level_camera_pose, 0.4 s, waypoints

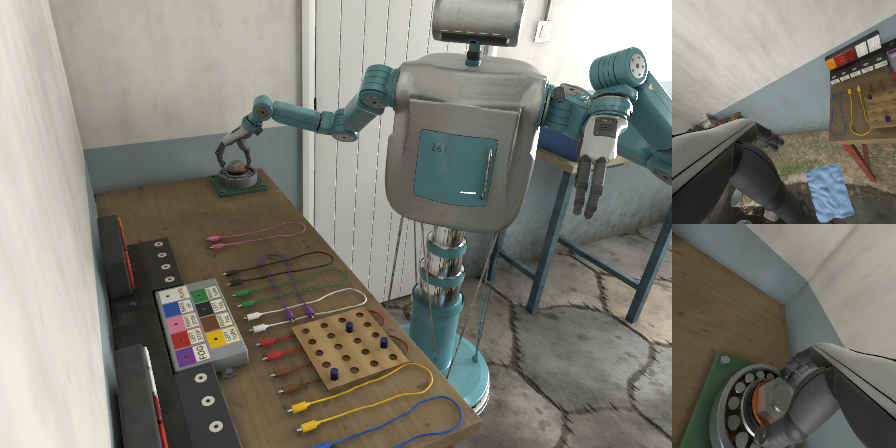R -329 649 1577, 1 100 0, -100 1 8, 75, tips 15 0 124, 21 90 126, 4 90 125. L 441 363 780, 0 100 0, 36 0 93, 96, tips 15 12 123, 21 -106 124, 4 -106 125. Base. Camera 1578, 1 49 87, 100 -3 0
R418662644501600500400501508075t500500500i500500500m500500500 L610591445500600500536500593096t500500500i500500500m500500500 B500500500

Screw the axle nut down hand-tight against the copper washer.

R418662644501600500400501508072t500502501i500501500
